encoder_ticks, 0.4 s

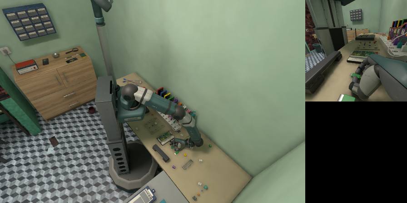R joints 24 101 51 84 -121, 353 -169 -3, -65 -28 -71, -40 92 1, 1, tips 19 36 105, 18 59 107, 6 45 63. Torso joints 806. Base. Camera 74 -774 1249, 12 68 -73, 99 -16 1
2318,3196,2628,3003,666,1,19,36,105,18,59,107,6,45,63,806,0,0,2048

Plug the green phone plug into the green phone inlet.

2318,3194,2617,3042,708,0,19,52,96,21,43,98,6,45,63,806,0,0,2048
